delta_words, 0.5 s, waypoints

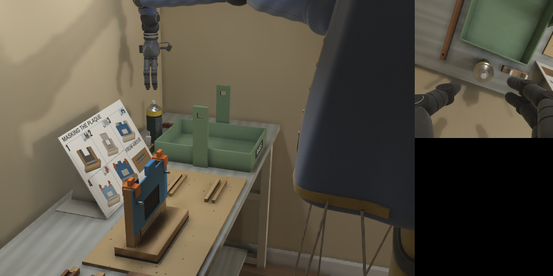R -225 564 2053, 1 100 -1, -1 -1 -100, 81, tips 0 -52 177, 15 51 178, -15 51 178. Camera 843, 0 37 93, 100 -1 0

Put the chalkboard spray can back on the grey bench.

R up 8 tipaway 0 open 1t500500500i500501500m500500500
